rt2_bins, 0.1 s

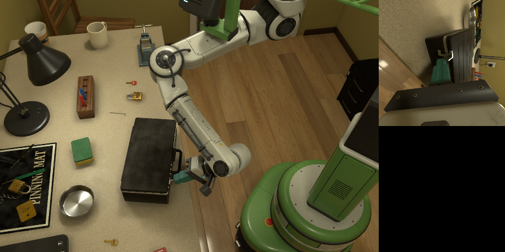R 362 471 877, 65 41 -64, 54 35 77, 0. Camera 9 896 1876, 36 -49 -79, -81 -59 0

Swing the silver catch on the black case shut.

0 121 122 133 127 129 128 146
